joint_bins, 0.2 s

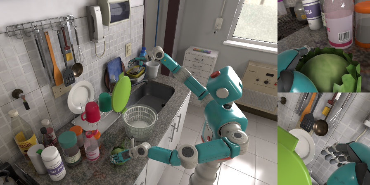R joints 127 40 -79 45 -99 68 -145, 485 -259 387, 46 32 -83, 86 -39 33, 52, tips 10 0 82, 14 62 83, 3 62 83, -8 63 80, -18 62 71. L joints 78 13 -84 41 -133 28 -89, 562 56 45, 36 -56 -74, -87 -49 -5, 63, tips 11 20 74, 14 -80 75, 3 -81 76, -8 -81 73, -19 -77 61. Torso joints 385. Camera 502 626 818, -5 -83 -56, -100 4 3

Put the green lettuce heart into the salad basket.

128 128 128 128 128 128 128 209 128 128 128 128 128 128 128 128 128 128 128 128 128 128 128 128 130 128 131 127 129 129 255 128 128 128 128 129 129 128 130 129 128 128 128 129 128 128 128
